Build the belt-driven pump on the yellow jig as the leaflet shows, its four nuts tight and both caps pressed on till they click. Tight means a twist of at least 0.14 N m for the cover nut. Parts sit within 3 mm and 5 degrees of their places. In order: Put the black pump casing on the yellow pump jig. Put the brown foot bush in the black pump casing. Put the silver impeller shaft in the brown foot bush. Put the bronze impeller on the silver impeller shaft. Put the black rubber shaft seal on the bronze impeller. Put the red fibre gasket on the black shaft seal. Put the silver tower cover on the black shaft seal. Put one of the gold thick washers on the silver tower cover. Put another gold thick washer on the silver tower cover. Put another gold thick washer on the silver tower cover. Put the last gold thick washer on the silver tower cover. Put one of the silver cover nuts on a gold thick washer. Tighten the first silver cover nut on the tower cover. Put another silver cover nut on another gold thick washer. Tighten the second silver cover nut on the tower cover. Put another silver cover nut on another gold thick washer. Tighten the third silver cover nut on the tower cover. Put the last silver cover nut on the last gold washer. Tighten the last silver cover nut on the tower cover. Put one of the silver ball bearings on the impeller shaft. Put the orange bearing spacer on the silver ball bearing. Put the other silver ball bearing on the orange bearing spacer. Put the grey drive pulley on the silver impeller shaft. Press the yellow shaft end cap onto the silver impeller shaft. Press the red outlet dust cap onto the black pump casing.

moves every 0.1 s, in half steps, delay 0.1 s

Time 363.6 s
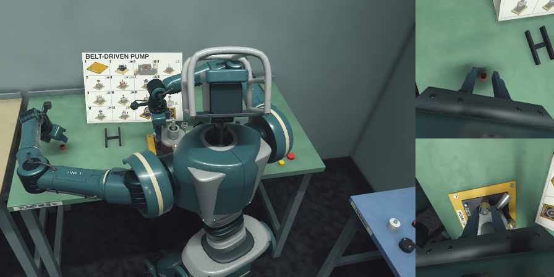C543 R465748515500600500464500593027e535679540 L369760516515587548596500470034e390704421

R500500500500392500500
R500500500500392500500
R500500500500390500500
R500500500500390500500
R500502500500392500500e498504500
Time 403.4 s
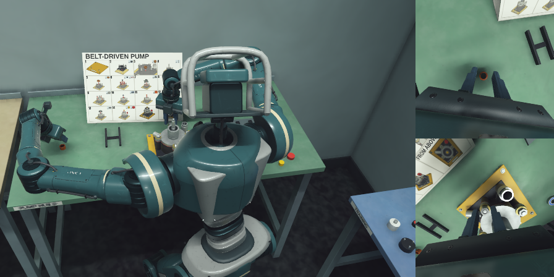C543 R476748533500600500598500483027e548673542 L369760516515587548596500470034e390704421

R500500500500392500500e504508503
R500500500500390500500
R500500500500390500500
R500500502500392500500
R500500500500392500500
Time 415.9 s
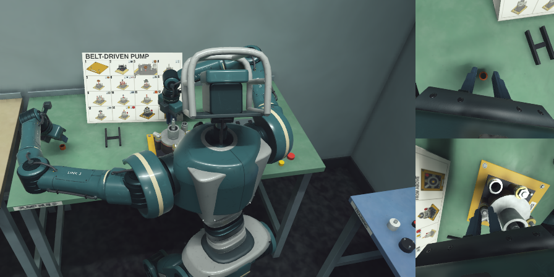C543 R476749533501600500569499427016e548672542 L369760516515587548596500470034e390704421

hold
hold
R498500500500500502511
hold
hold
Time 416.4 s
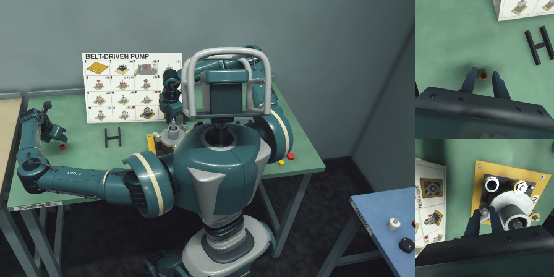C543 R476749533500600500558500418026e548671542 L369760516515587548596500470034e390704421

hold
R502500500500482500500
R500500500502442500500
R500500500502408498500
R500500500500392498500
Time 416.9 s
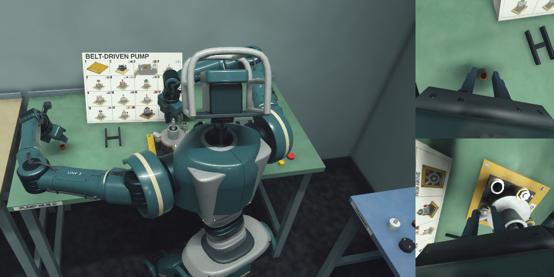C543 R476749533500600500572500431027e548672542 L369760516515587548596500470034e390704421

R500500500500392500500
R502500500500390500500e503512505
R500500500500390500500
R500500500500392500500
R500502500500392500500
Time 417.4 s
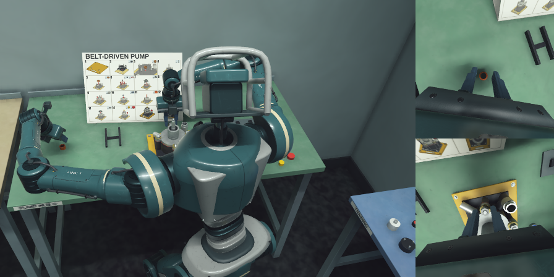C543 R476749533500600500595500533027e549676543 L369760516515587548596500470034e390704421

R500500500500390500500
R500500500500392500500e500508502
R500500500500390500500
R500500500500390500500
R502500500500390500500
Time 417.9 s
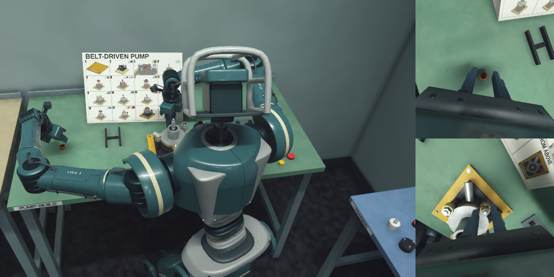C543 R476749533500600500523500597027e549679544 L369760516515587548596500470034e390704421

R500500500500392500500
R500500500502392500500e500504500
R500500500500390500500
R500500500500390500500
R500500500500392500500
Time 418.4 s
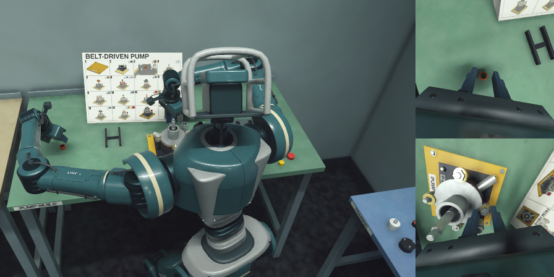C543 R476749533500600500437500578027e550682545 L369760516515587548596500470034e390704421

R500500500500392498500
R500500500500390498500e498500500
R500500500500390500500
R500500500500392500500
R500500500500392500500
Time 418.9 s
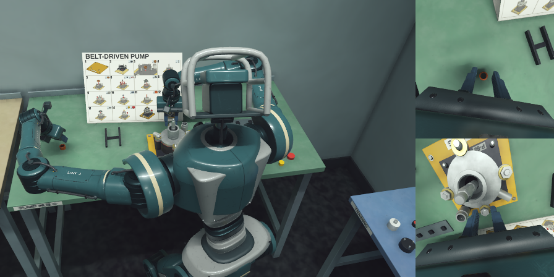C543 R476749533500600500402500479027e550683545 L369760516515587548596500470034e390704421

R500500500500390500500
R500500500500390500500
R500500500500408500500
R500502500500448500500
hold
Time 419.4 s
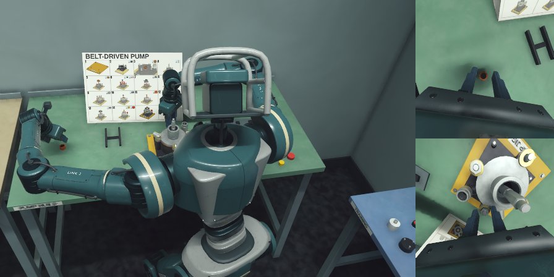C543 R476749533500600500452500412027e550686545 L369760516515587548596500470034e390704421

R500500500
R500500500500502500481
hold
hold
hold
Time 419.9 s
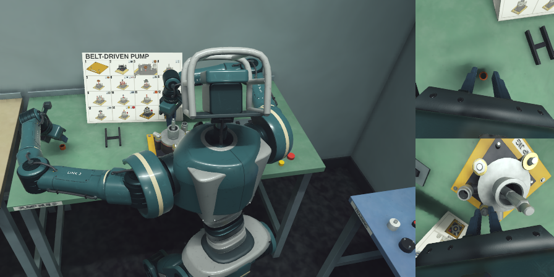C543 R476749533500600500458500409017e551686545 L369760516515587548596500470034e390704421

hold
hold
R500500500500516500500e498492500
R500500500500558500500
R500500500500594500500
R500500500500608500500
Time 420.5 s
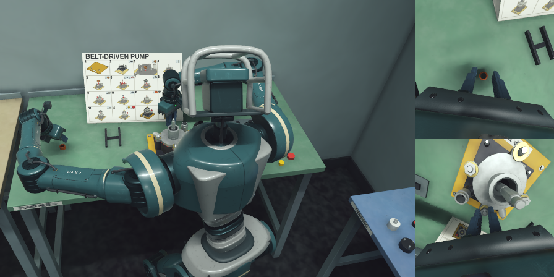C543 R476749533500600500435500424016e550685545 L369760516515587548595500470034e390703421

R500500500500610500500e498490498
R500500500500612500500
R500500500500612500500
R500500500500612500500
R500500500500612500500e498488498
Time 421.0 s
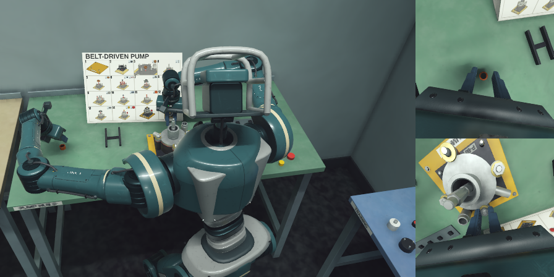C543 R476749533500600500400500505016e550684545 L369760516515587548596500470034e390704421

R500500500500610502500
R500500500500610502500
R500500500500610500500
R500500500500612500500e498488498
R500500500500612500500
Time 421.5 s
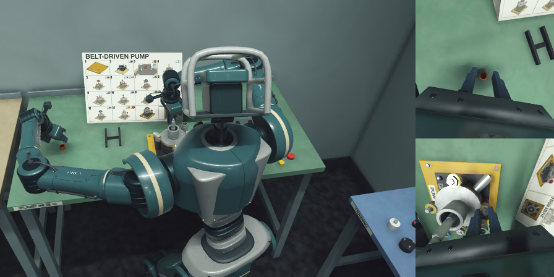C543 R476749533500600500462500592016e550682545 L369760516515587548596500470034e390704421

R500500500500612500500
R500500500500610500500
R500500500500610500500e497482495
R500500500500612500500
R500500500500612500500
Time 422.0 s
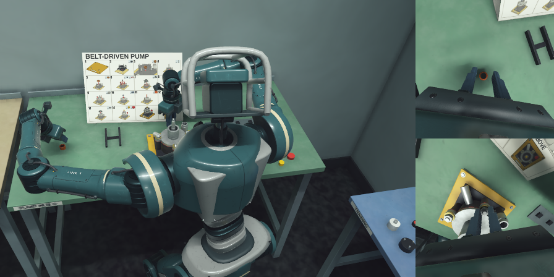C543 R476749533500600500559500580016e549678544 L369760516515587548596500470034e390704421

R500498500500610500500
R500498500500612502500
R498498500500612502500
R498498500500606500500
R498498500500590500500e495484495
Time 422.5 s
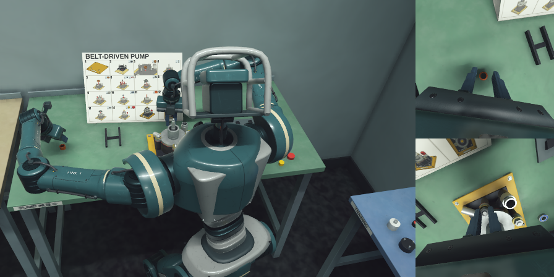C543 R476749533500600500600500501016e549676543 L369760516515587548596500470034e390704421

R498498500500572500500
R498498498500552500500
R498498500500536500500
hold
hold
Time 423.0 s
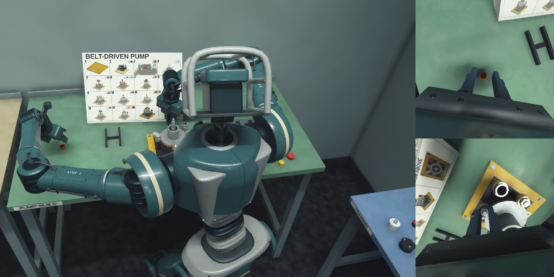C543 R476749533501600500583499444016e548673542 L369760516515587548596500470034e390704421

R498498500500502502511
hold
hold
hold
hold
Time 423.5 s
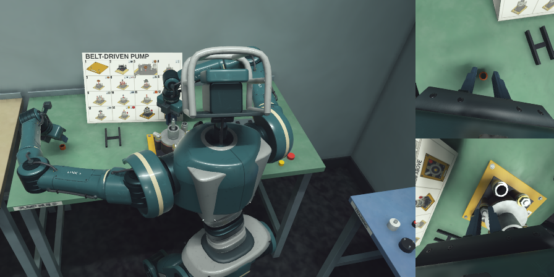C543 R476749533500600500582500443019e548673542 L369760516515587548596500470034e390704421

hold
hold
R502492500
R504480501
R518470519502500498500
R538470542507498497503
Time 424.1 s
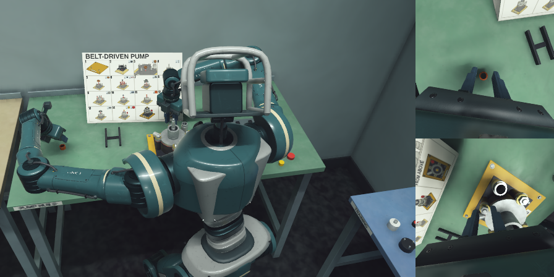C543 R476747533500600500582500443027e549672542 L369760516515587548596500470034e390704421

R563480568509498495500
R583494587511496494500
R591506596511496494500
R591510596513496492500e569504498
R591512596513496492500e561504495
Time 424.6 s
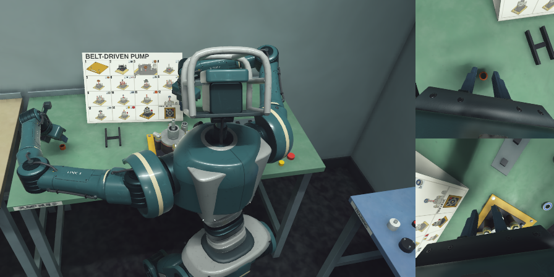C543 R493743552504600508583501445030e565671543 L369760516515587548596500470034e390704421

R589514596513496492500e557508494
R591514598516496490500
R591514596516496490500
R591514596516496490500
R591514596516496490500e545528494
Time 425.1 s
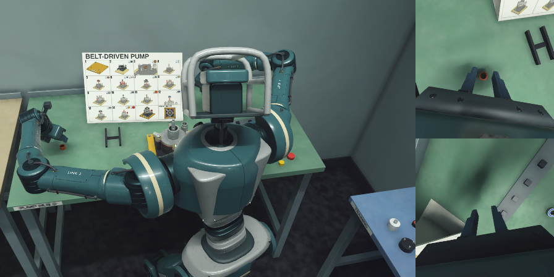C543 R517747578510597521586502448030e580674542 L369760516515587548596500470034e390704421

R591514596516496490500e539530495
R591514596516496490500
R591514598515496492500
R589514596515496492500e521528497
R589514596513498492500e512532500
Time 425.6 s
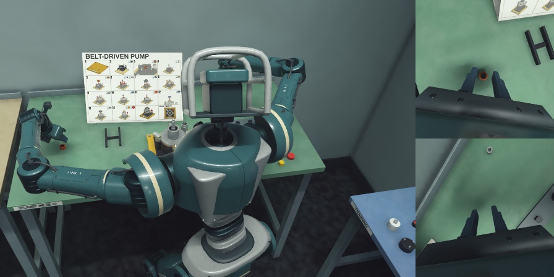C543 R541750604517592534588501452030e590681540 L369760516515587548596500470034e390704421

R590516594513498492500e501528504
R582520589513496492500e493522505
R572522577511496494500e482522512
R554524562509498495500
R540526546507498497500
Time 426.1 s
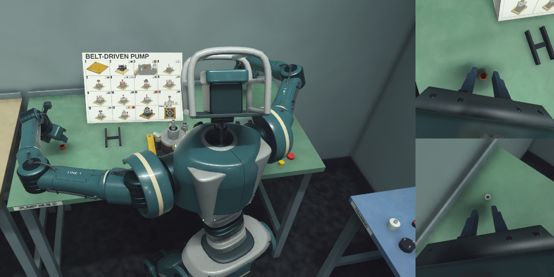C543 R564755628522587544589500455030e589688541 L369760516515587548596500470034e390704421

R520524527505498497500
R508518513504500499500
R499510504
hold
hold
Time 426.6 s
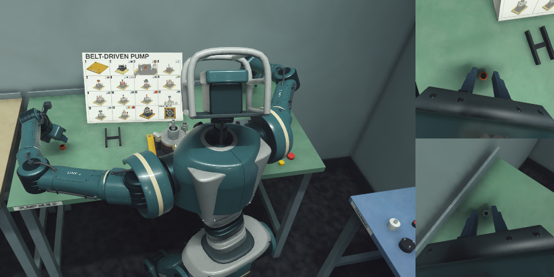C543 R570761635524585547589500455030e586692543 L369760516515587548596500470034e390704421

hold
R500504502500496500500
R500510502500490500500
R501520504500484500500
R499526504500482500500
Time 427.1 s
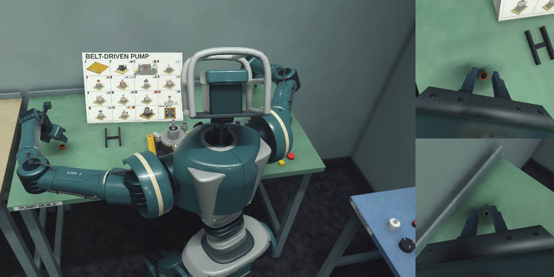C543 R570762635522585548591500458030e587693543 L369760516515587548596500470034e390704421

R500528502500488500500
R500524500
R500518500500498500500
R500510502
hold
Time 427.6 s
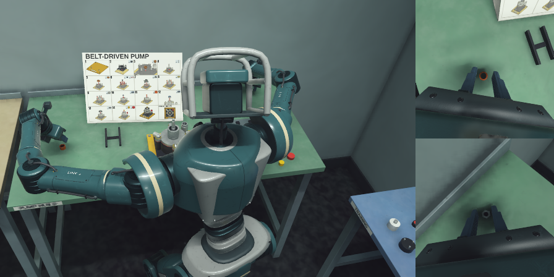C543 R570768636518585550594500467030e587696542 L369760516515587548596500470034e390704421

hold
hold
R500500498500500500478
hold
hold
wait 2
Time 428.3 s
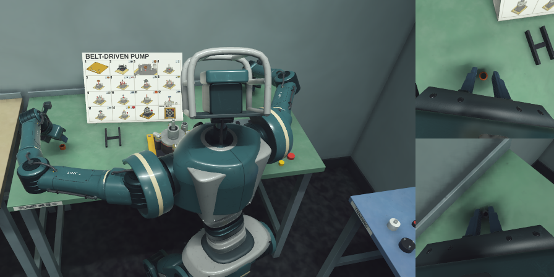C543 R570769635517585550594500467017e587696542 L369760516515587548596500470034e390704421

hold
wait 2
R500488500
R498476498
R488460484
R475452464
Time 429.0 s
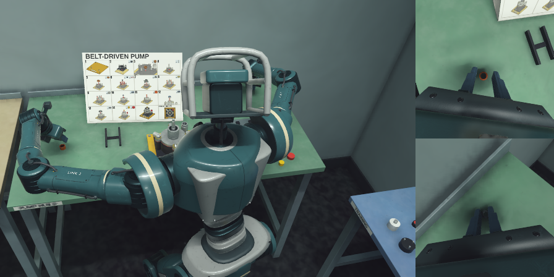C543 R570767636518585550594500467016e588695542 L369760516515587548596500470034e390704421

R457454433
R442460409
R434466398e537474479
R432470395e522474485
R430476393e514482490
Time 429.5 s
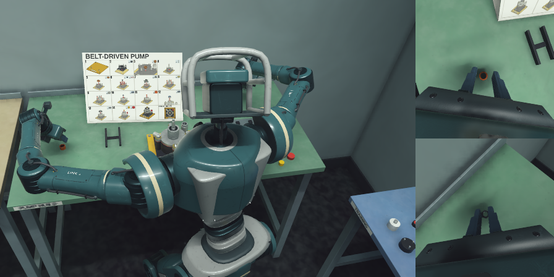C543 R558755617517584551594500467016e599687537 L369760516515587548596500470034e390704421

R430478393496496499500e507492495
R428478393494486499500e505492497
R428480393490474501500e503486496
R427480391488466500500
R425480390488460500500
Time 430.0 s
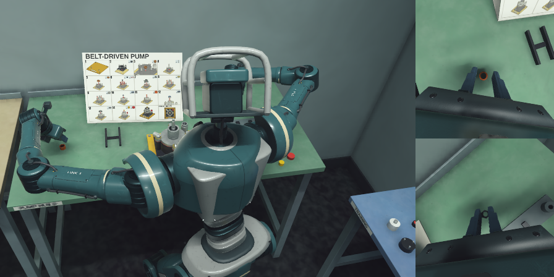C543 R540748588513586550597499477016e602683535 L369760516515587548596500470034e390704421

R425480390488456500500
R423480390490452501500e483480506
R423480390492450501500e477476509
R423480390494448501500e470478512
R423478390495448503500e464474513
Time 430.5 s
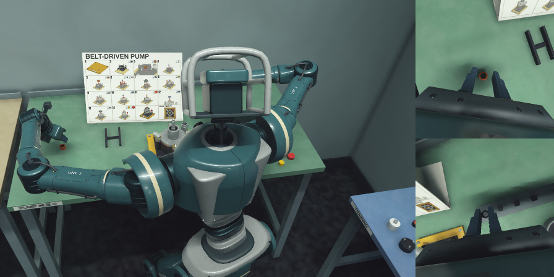C543 R521743559494590544599498517016e598679536 L369760516515587548596500470034e390704421

R423478390497448504500
R423478388499448504500
R423480388503450507500
R423486388505452507500e413468516
R423494390505454507500e397466512
